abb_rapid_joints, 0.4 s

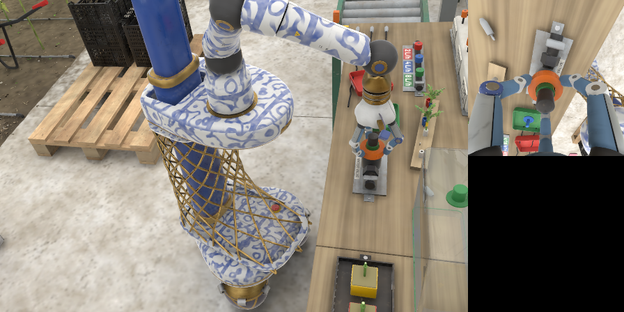R joints 45 40 58 98 -38 63 -162, 529 -37 87, 0 0 -100, -99 -11 0, 52, tips 0 -34 146, 27 17 146, -31 17 146. Torso joints 513. Base. Camera 841 -833 886, -51 52 -68, 80 59 -15
MoveAbsJ [45.2,40.2,58.0,98.2,-37.7,63.5,-161.8], vmax, fine, tool0;
g_MoveTo 51.6;
Set_thumb [0.0,-33.9,145.7];
Set_index [27.4,17.1,145.8];
Set_middle [-31.1,16.6,146.2];
Set_torso [513.1];
Set_base [0.0,0.0,0.0];

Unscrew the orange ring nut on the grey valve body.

MoveAbsJ [47.3,42.3,61.8,98.5,-41.0,65.0,-168.8], vmax, fine, tool0;
g_MoveTo 58.6;
Set_thumb [0.0,-38.3,146.1];
Set_index [32.6,19.9,146.0];
Set_middle [-34.9,19.7,146.4];
Set_base [0.1,0.0,0.0];
